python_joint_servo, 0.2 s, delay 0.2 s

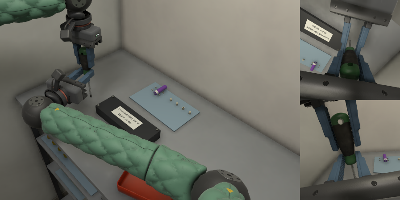R joints 50 16 -77 94 -39 -90 88, 868 48 188, 95 -30 0, -30 -95 0, 25. L joints 77 26 -81 85 78 -92 -140, 872 47 226, 0 0 -100, 30 95 0, 32. Torso joints 843. Base. Camera 208 -237 698, 74 8 -67, 14 -99 4
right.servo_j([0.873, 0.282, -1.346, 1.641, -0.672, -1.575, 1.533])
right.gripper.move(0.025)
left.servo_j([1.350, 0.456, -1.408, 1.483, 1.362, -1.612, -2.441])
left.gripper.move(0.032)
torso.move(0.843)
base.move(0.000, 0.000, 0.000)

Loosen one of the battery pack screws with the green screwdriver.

right.servo_j([0.874, 0.281, -1.345, 1.642, -0.671, -1.575, 1.531])
right.gripper.move(0.046)
left.servo_j([1.351, 0.458, -1.407, 1.486, 1.363, -1.612, -2.440])
left.gripper.move(0.000)
